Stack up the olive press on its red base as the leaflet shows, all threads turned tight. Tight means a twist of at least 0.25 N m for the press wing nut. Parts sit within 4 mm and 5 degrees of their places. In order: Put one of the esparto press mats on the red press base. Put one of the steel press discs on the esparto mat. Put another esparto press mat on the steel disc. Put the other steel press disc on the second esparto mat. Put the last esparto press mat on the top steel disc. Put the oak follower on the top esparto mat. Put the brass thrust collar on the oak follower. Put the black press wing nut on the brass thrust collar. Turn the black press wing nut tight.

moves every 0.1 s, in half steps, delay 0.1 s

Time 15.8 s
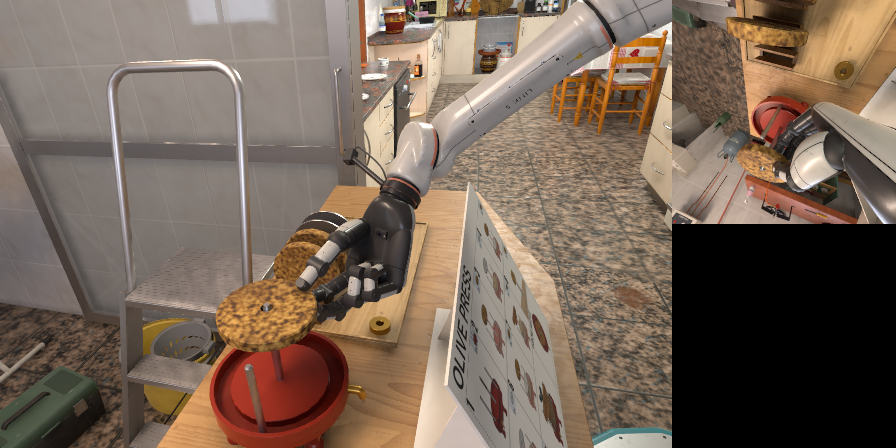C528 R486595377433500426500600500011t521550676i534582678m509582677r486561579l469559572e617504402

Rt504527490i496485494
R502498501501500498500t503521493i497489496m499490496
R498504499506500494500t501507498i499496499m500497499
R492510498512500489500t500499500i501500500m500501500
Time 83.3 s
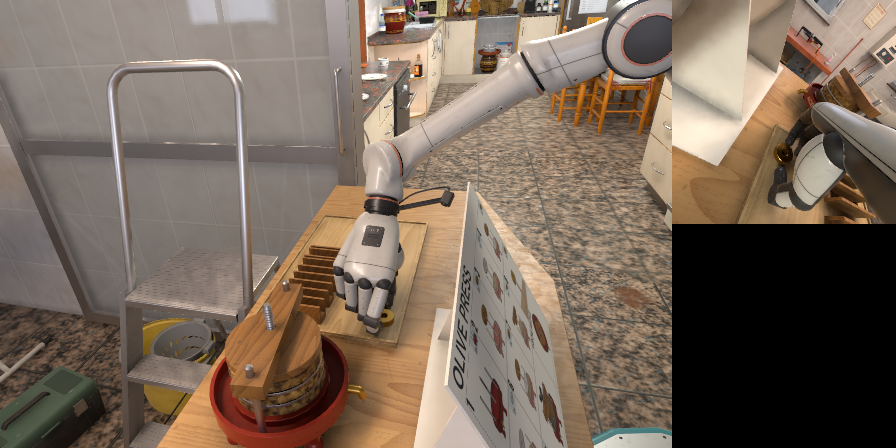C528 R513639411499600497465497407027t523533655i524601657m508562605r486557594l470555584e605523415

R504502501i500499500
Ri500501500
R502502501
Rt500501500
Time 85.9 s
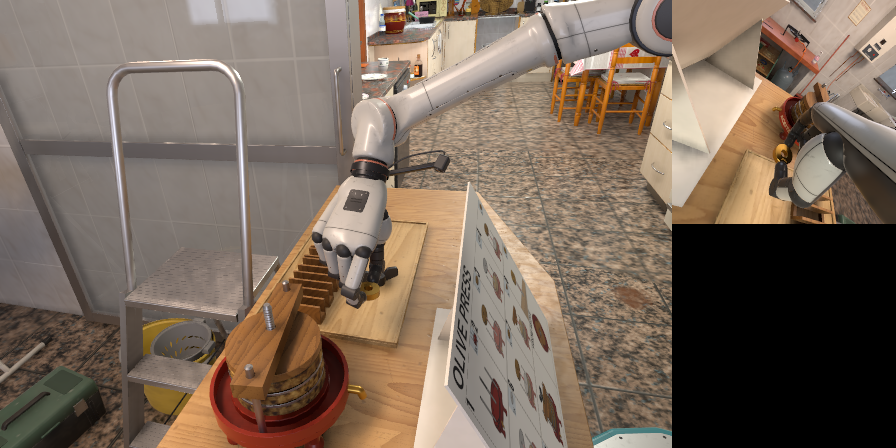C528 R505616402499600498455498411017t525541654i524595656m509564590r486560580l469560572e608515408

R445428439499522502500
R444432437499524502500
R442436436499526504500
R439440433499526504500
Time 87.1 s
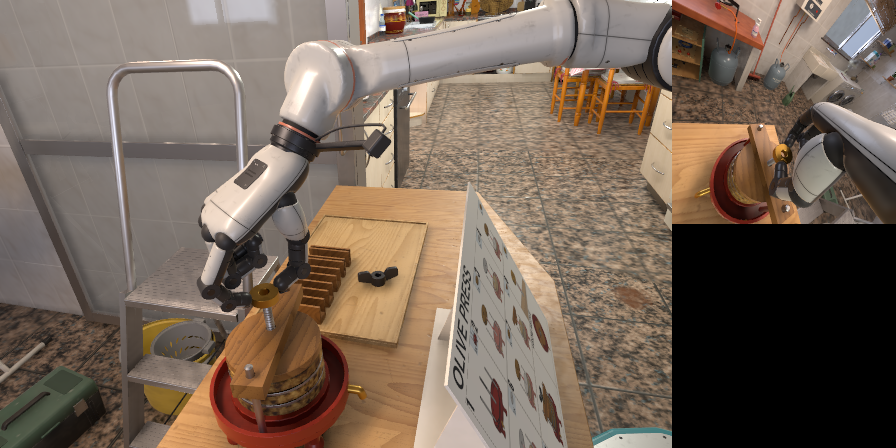C528 R472590368499600499419498442017t525542654i524595656m509564590r486560580l469560572e600522390

hold
hold
hold
R501512502
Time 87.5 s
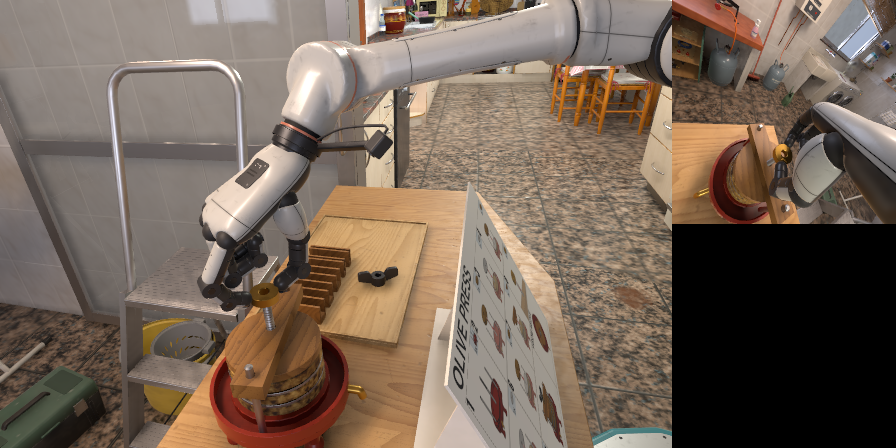C528 R472590368498600499419498442017t525542654i524595656m509564590r486560580l469560572e601521390

R501526502
R502536501
R504534501
R504534501
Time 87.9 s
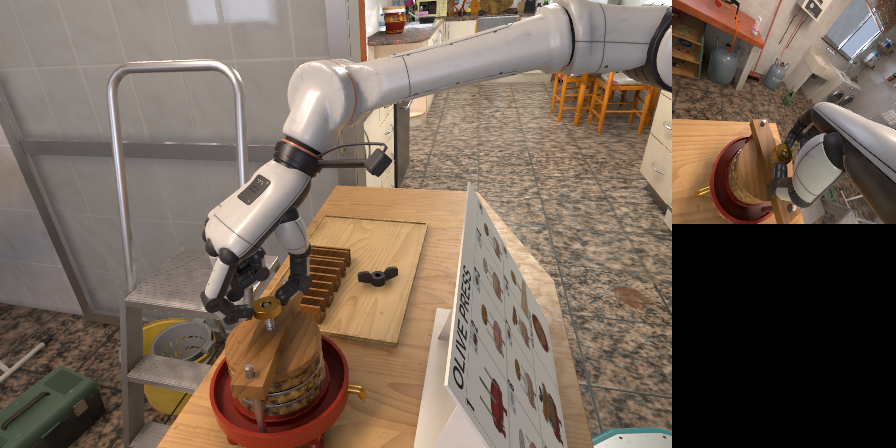C528 R472596368498600499419498442017t525541655i524595656m509564590r486560580l469560572e600522390

R501532502
R502518501
hold
hold
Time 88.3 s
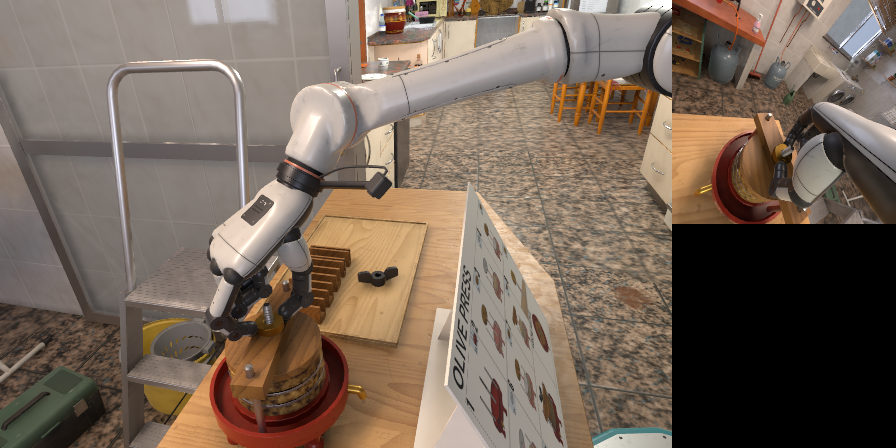C528 R472602368498600499419498442017t525541655i524595656m509564590r486560580l469560572e600523390

Rt500507497m500500499r500501499
Rt500505498i501496498
Rt500502499i500498499m500500499r500501500
Rt500499500i500501500m500500501r500499500
R501494502t500499500i500501500
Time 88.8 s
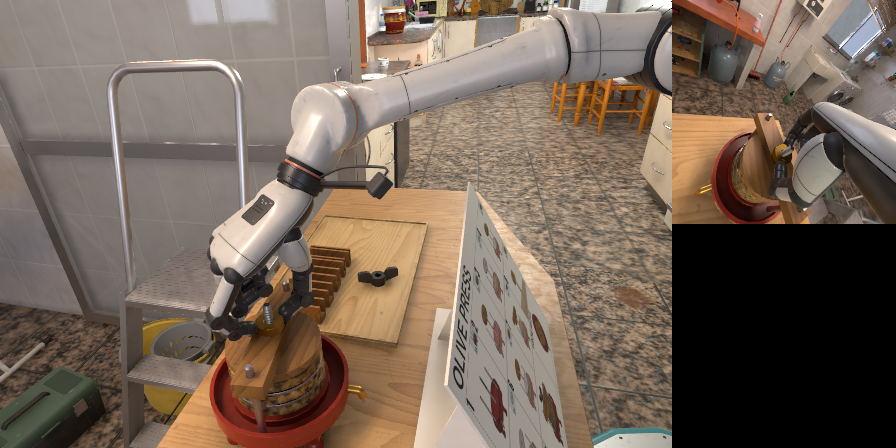C528 R472602368498600499419497442017t525541654i524595656m509564589r486561579l469560572e600523390

R503490503t500498500i500502500
R504474501t500498500i500502500
R504454499t499493500i499505501m500499502r500500502l500499502
R504436501i499504500m500499507r500499505l500499504
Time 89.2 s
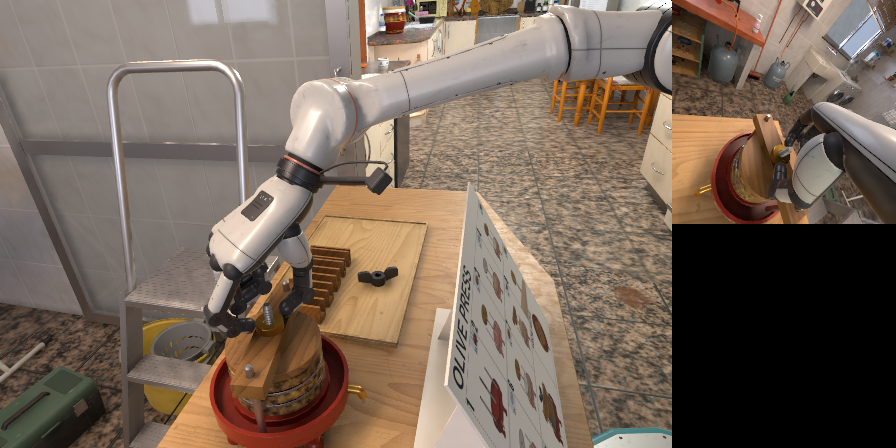C528 R472600368498600499419497442021t525539655i524597656m509564590r486560579l469559572e600522390

R504430501t499495500m500499508r500498510l500498504
R504444501m500500509l501497507
R504464501m500499508r500500505l501499505
R504484501m500499506r500500503l500501504
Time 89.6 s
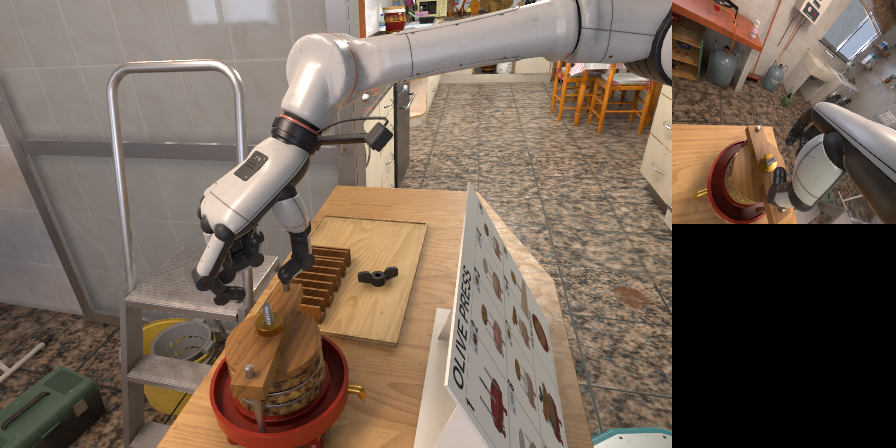C528 R472587368497600499419497442028t524532655i523601656m509563599r486557588l469557577e601521390

Rr500500503l501500502
Rm500500502l501500502
Rr500500502l501500502
Rl500500502
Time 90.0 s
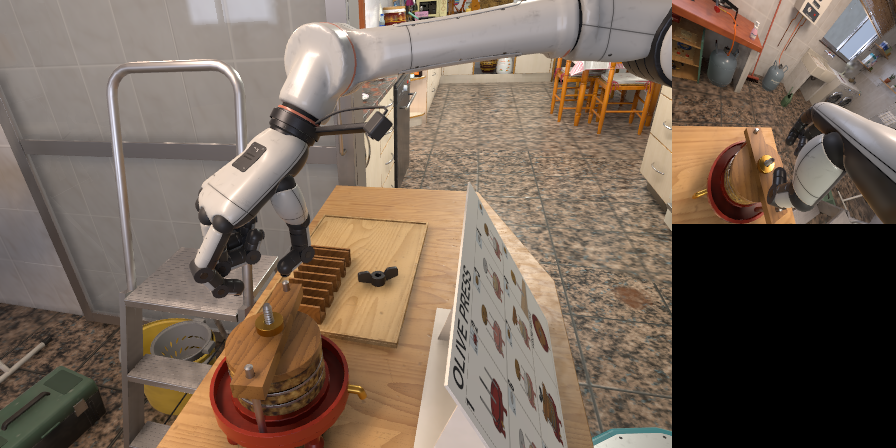C528 R472585368498600499419497442028t524532655i523601656m509562605r486558592l470557582e601521390

Rt500497505i500505507m499500505
Rt500485517i501520519m498505529l500499501
Rt502467521i506536520m498535559l501499501
Rt501463515i506534512m500567561
Rt499470504i507523502m502578538
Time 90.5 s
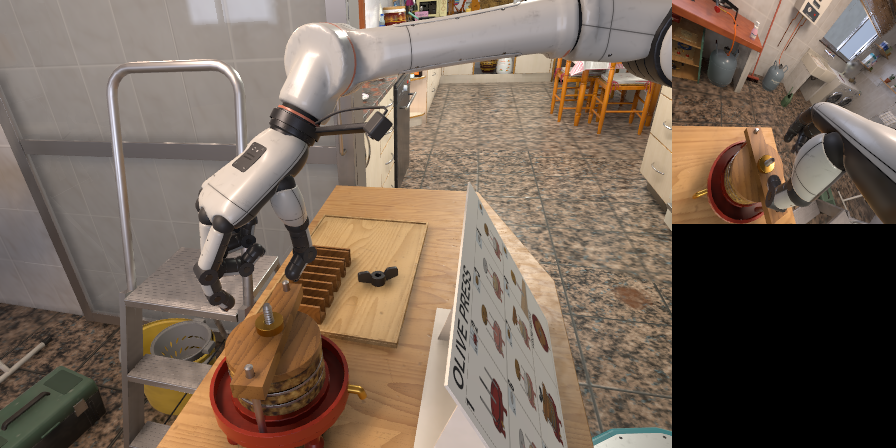C528 R472585368498600499419498442060t524515672i525625676m507569640r486558593l469556584e601521390

Rt497485498i506509499m502544512
Rt497494498i504504499m501524501
hold
hold
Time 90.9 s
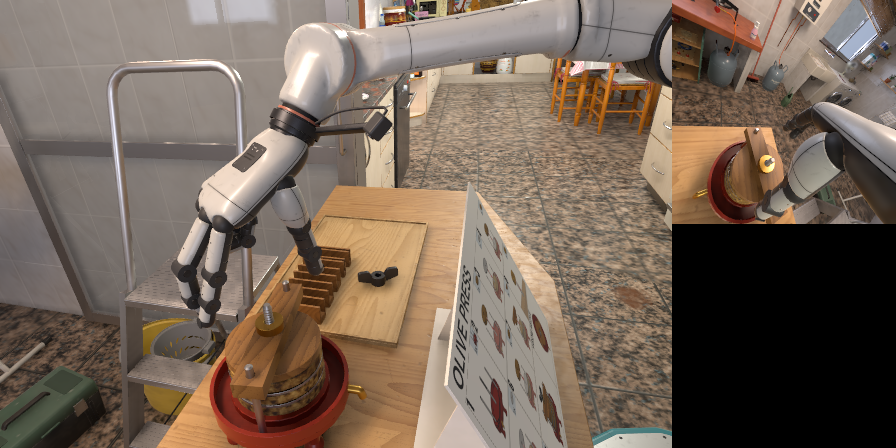C528 R472585368498600499419497442136t522485675i533648677m509642678r486558593l470556585e601521390

hold
hold
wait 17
R516492522500494500500t500508502i500498501m500497500
R530486545500488500500t500514502i500492501m500492500
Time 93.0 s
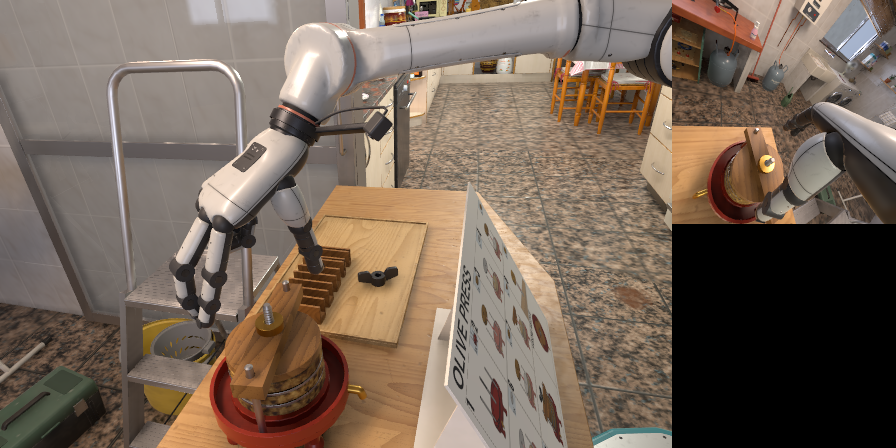C528 R472585369498600499419498441136t521485675i533648677m509649678r486558593l470556585e601521390

R538484566500482500500t500516501i500488501m500489500
R543488572500476500500t500511500i500489500m500488500
R546498575501474498500t500509500i500490500m500488500
R547502573501474498500t500511500i500490500m500488500
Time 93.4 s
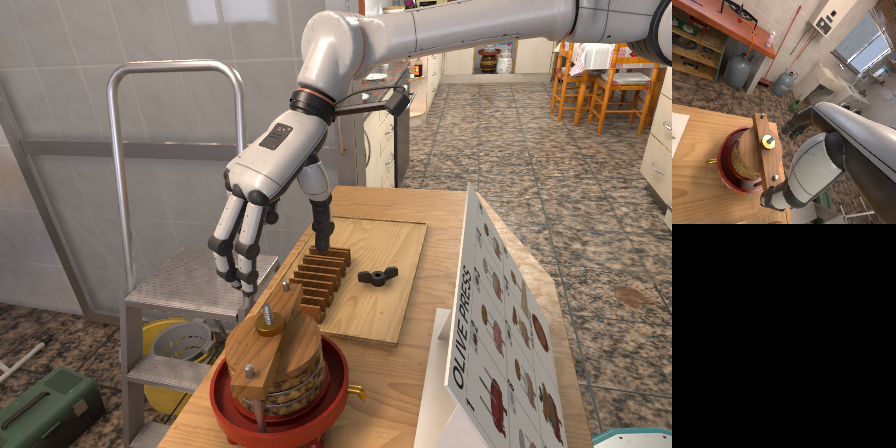C528 R480583382497600499429497430111t521503677i533634678m509635678r486558593l470556585e604517396

R547508573501472496500t500512500i500489500m500488500
R547512573501472496500t500510500i500490500m500488500
R545520572501472496500t500509500i500490500m500488500
R543524572501470496500t500508500i500489500m500488500
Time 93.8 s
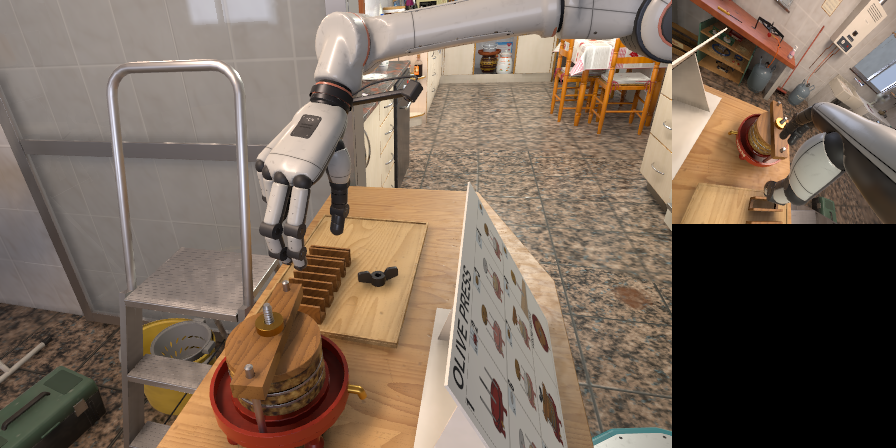C528 R490585398498600499445498416083t521516677i533621678m509620678r486558593l470556585e606516404

R544528570501470496500t500508500i500489500m500488500
R542532567501472496500t500509500i500488500m500488500
R542538567501474496500t500509500i500488500m500488500
R541542565501474496500t500510500i500487500m500494500
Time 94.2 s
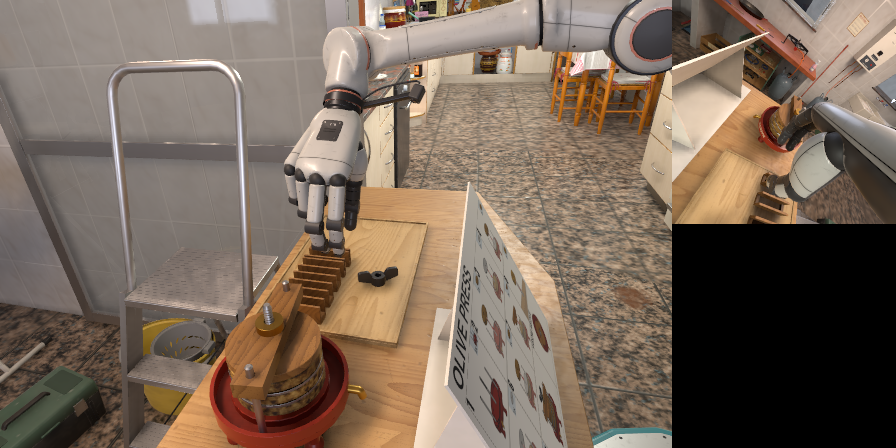C528 R498592413498600500465499406057t521527677i533606678m509604678r486558593l470556585e605521412

R540546562501474496500t500509500i500494500m500494500
R539550558501476496500t500504500i500496500
R537554557501478496500t500500499i500498499m500499499
R534558552501480498500t500504499i500496499m500497499r500500499l500500499
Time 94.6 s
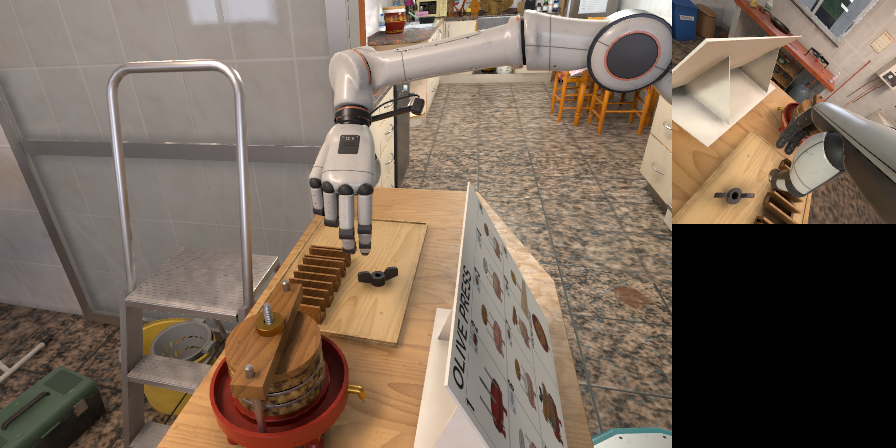C528 R507602426499600499483499401040t521535677i533597678m509596678r486558593l470556585e603528419

R532562552501480498500t500502500i501500500m500499500r500499500l500499500
R530562545501482496500l500500501
R526558539503486497500i500501500r500500501l500500501
R519546527502492499500
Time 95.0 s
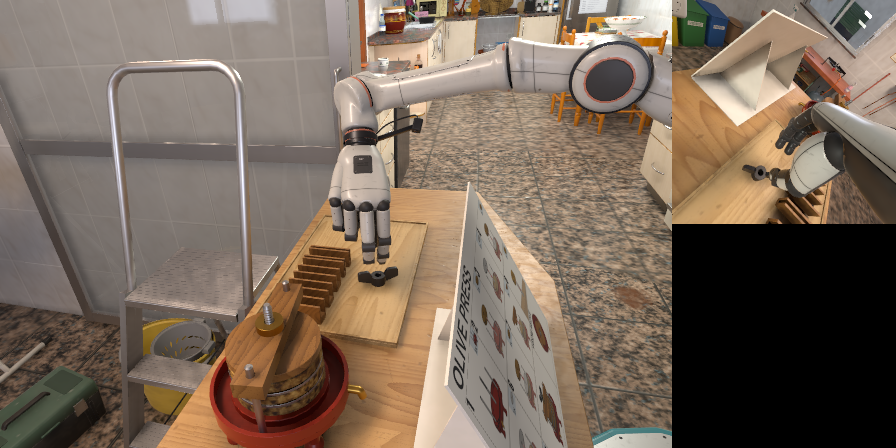C528 R513616436500600499497499400037t522537677i534596678m509595678r486557594l470555585e601537424

R512524514
hold
R502498501
R502498499500498500500
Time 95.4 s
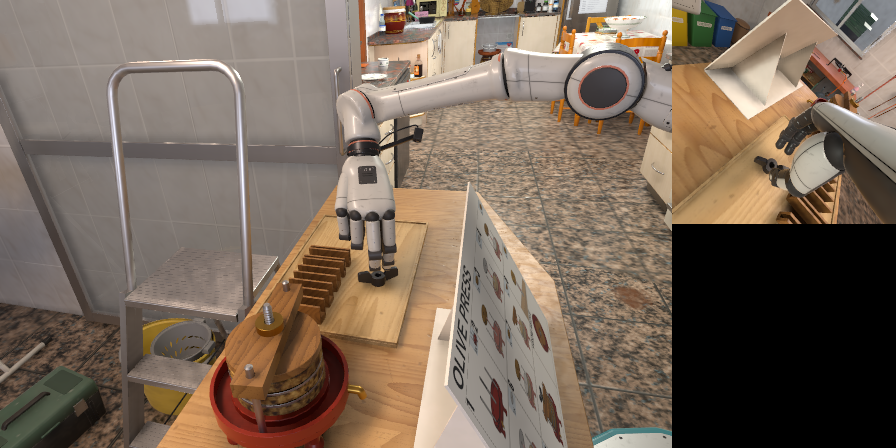C528 R515621439500600500499500400037t521537677i533595678m509595678r486557594l470555585e601540426

hold
R502498499500500500500
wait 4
R501498498
hold
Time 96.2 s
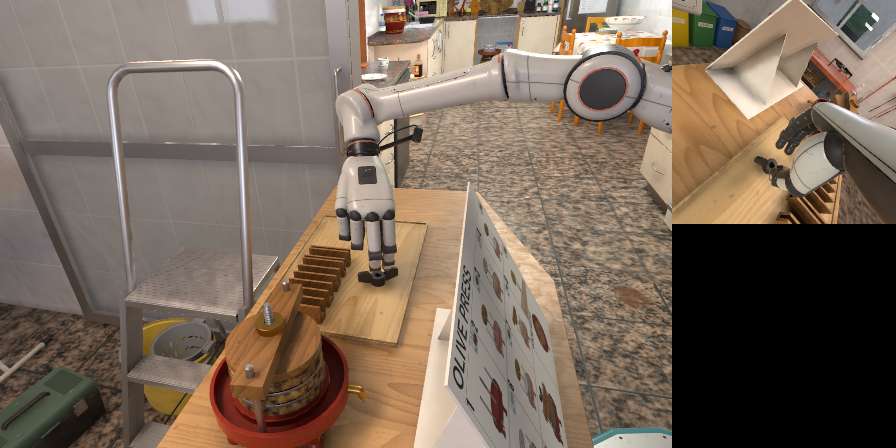C528 R515621439500600500500500400037t521537677i533595678m509595678r486557594l470555585e601540426

hold
hold
R500514500500498500500
R498528501
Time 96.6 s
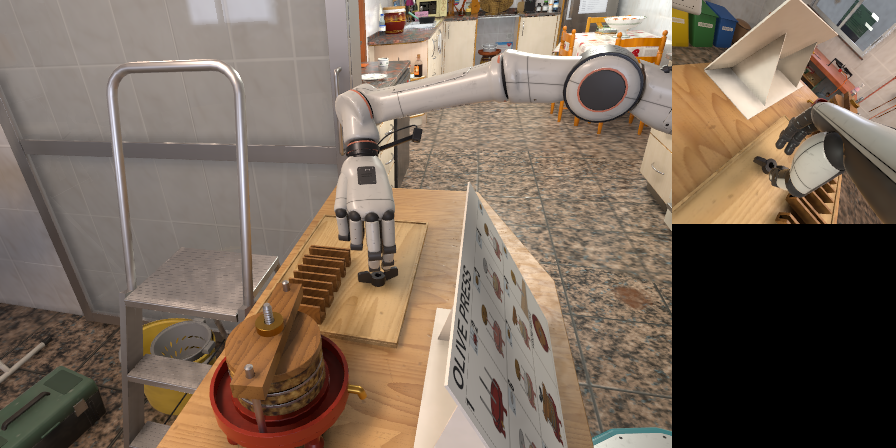C528 R514621439500600500500500400037t521537677i533595678m509595678r486557594l470555585e601540426

R498534501
R500528500
R502526501
R502522501
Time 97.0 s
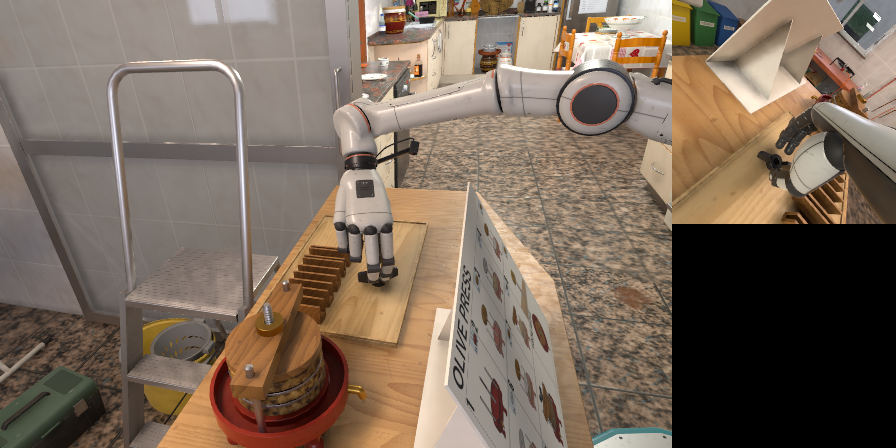C528 R514628439501600500501500400037t521537677i533595678m509595678r486557594l470555585e599546427

R502514501
hold
hold
hold
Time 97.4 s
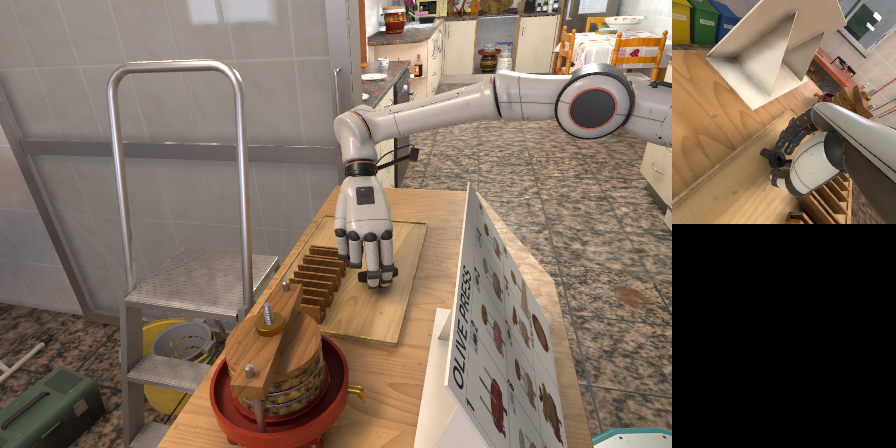C528 R514631439500600500501500400037t521537677i533595678m509595678r486557594l470555585e599547427

Rt500504500i500498500m500497500
R504500501t500506500i500496500m500495500
R504502499t500506500m500495500
Rt500505500i500496500m500495500
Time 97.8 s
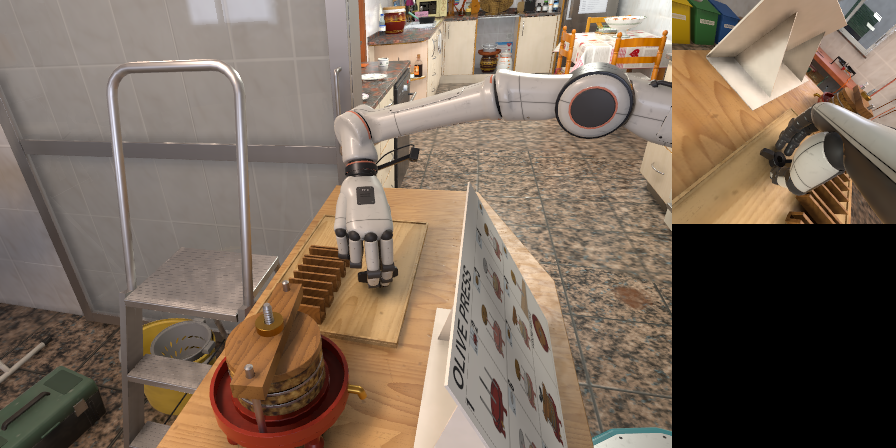C528 R514631439500600500501500400029t522541677i533592678m509592678r486557594l470555585e599547427

R502500499t500500499i500496500m500495500
Rt500499500i500496500m500495500
R502502501i500496500m501500500
Ri500496500m500501500
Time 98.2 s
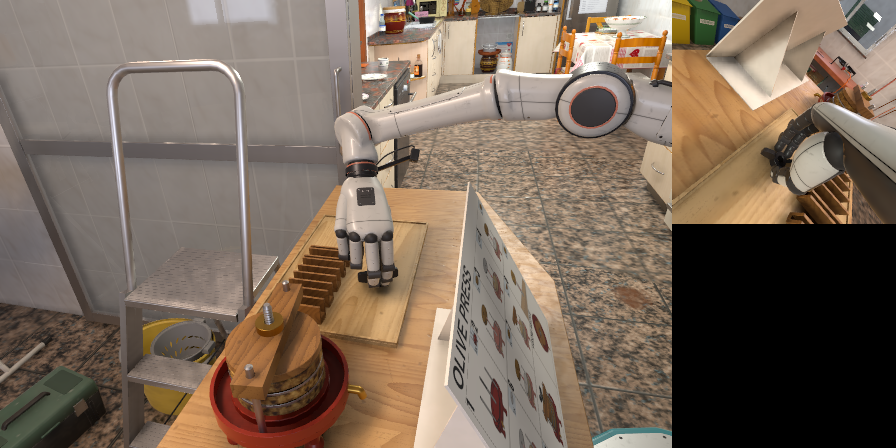C528 R514631439500600500501500400025t522542677i534588678m509587678r486557594l470555585e599547427

Rt500505499i500499500m500497499
Rt501514496i499495498m499492497r500500496l501501497
Rt501515496m500492497l501501496
Rt501516496i499493498m500492497r500500496
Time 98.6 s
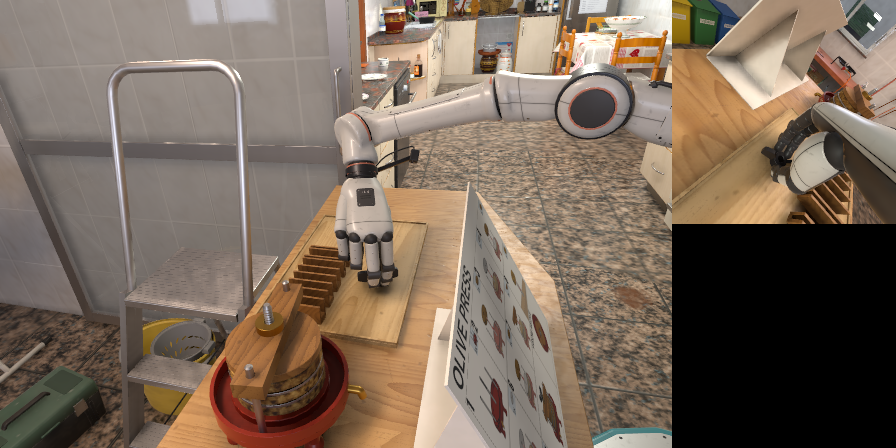C528 R514632439500600500501500400021t522544676i534587678m509586678r486557592l470556583e599547427

R502494499t501516496i499492498m500492497r500500496l501501496
R502470499500502500500m499491497r500500496
R499440496500506500500r499500496l501501497
R493416481500516500500t501518495i498491497m499490496r499501496l500500497
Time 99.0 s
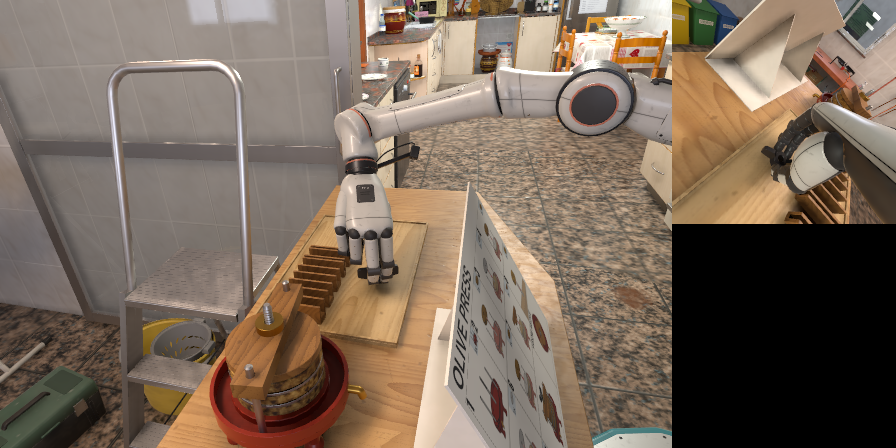C528 R514628439500600500499500400020t522544676i534586678m509586678r486557587l470557579e599546427

R486404464500528500500t501517495r500501496l500500497
R475404451499534502500t501520494i498490497m500490496r500501496l500501497
R468410440499536502500t501522493i498489496m500489495r500501497l500501497
R463420430499536502500t501523492m500488495r499502498
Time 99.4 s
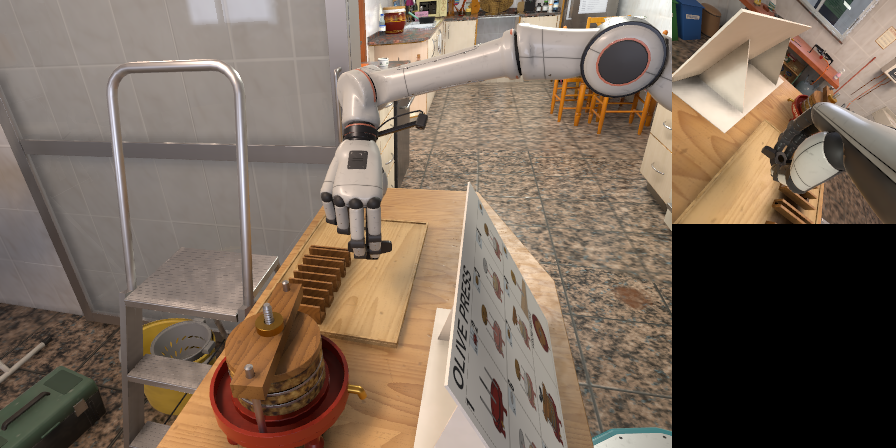C528 R509609431500600500478500402020t522544676i534586678m509585678r486558582l469558575e603531422

R460426425499536502500r499502498l500501498
R461432423499534502500
R457434420499536502500t501523493r500502499
R456440418499536504500
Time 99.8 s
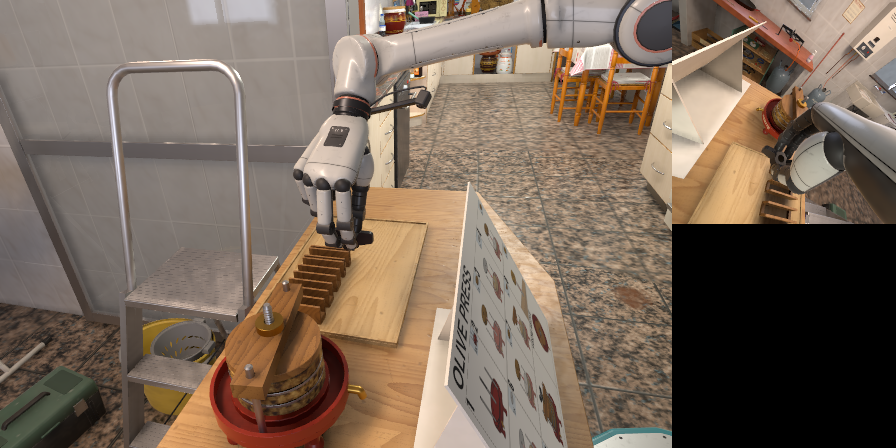C528 R500593415501600500452501412020t522545676i534586678m509585678r486560580l469559572e607519413

R455444413499536504500
R452450410499536504500
R452456410501536504500
R450462410501538504500
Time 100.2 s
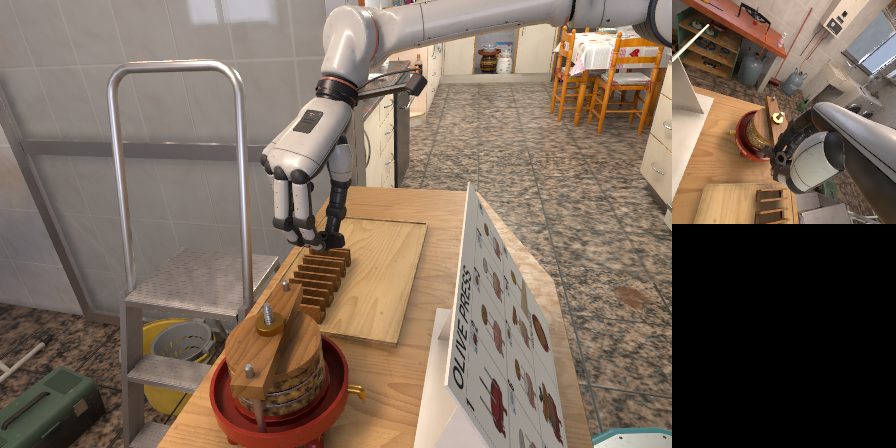C528 R489583396502600500430501429020t522545676i533586678m509585678r486561580l469559572e609512403

R450468410499538504500
R451484412499536504500
R453498415501536504500
R461514428501530504500
